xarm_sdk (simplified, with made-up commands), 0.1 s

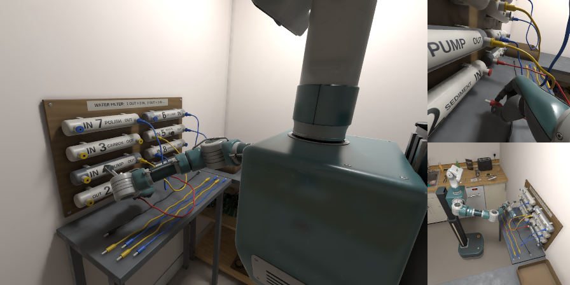R 692 -78 56, 53 -10 -84, 13 -97 20, 2, tips 16 34 125, 16 58 126, 7 45 64, -10 43 57, -22 42 52. Base. Camera 6 312 505, 58 -77 -27, -79 -61 5
arm.set_servo_cartesian([691.7, -78.1, 56.4, 166.9, -30.2, 14.0])
arm.set_gripper_position(17)
arm.move_thumb(16.1, 34.5, 124.8)
arm.move_index(15.7, 58.2, 126.0)
arm.move_middle(6.8, 44.6, 63.7)
arm.move_ring(-9.8, 42.8, 56.5)
arm.move_little(-21.9, 41.6, 51.6)
base.move(0.0, 0.0, 0.0)

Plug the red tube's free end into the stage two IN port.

arm.set_servo_cartesian([698.2, -73.8, 56.4, 160.6, -31.1, 16.8])
arm.set_gripper_position(5)
arm.move_thumb(16.9, 45.2, 121.8)
arm.move_index(16.9, 48.1, 122.9)
arm.move_middle(6.8, 44.6, 63.5)
arm.move_ring(-9.9, 43.0, 56.2)
arm.move_little(-21.7, 41.4, 52.2)
base.move(0.1, 0.0, 0.0)
